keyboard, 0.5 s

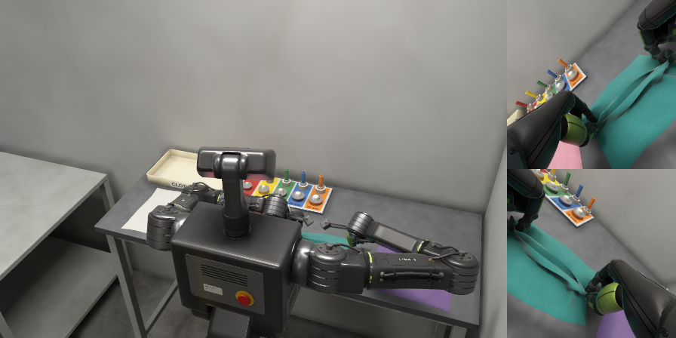R 269 1143 1165, 0 100 0, 23 0 97, 0, tips 13 39 123, 19 52 124, 6 45 63, -10 43 56, -22 42 51. L 88 1143 1235, 0 100 0, -49 0 -87, 0, tips 12 -40 122, 18 -52 124, 7 -45 63, -10 -43 56, -22 -42 51. Base. Camera 1172, -3 57 82, 100 5 0

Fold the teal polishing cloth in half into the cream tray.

R> a1 f10 w1 L> a1 f10
